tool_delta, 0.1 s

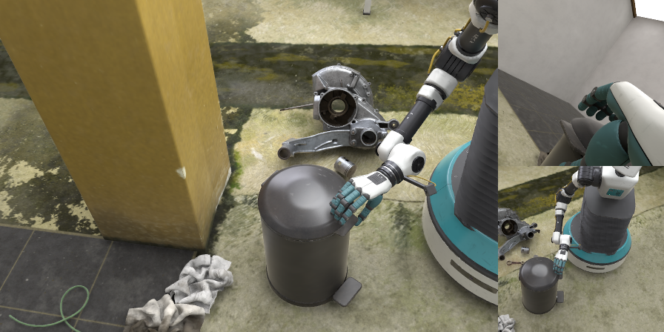R 155 1076 782, -59 67 -44, -53 -74 -40, 74, tips 15 3 125, 21 91 126, 4 91 125, -12 92 122, -28 94 108. Camera 1441, -7 74 67, 100 9 0

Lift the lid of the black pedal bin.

R499517502500501500501t500499500i500500500m500500500r500500500l501500500
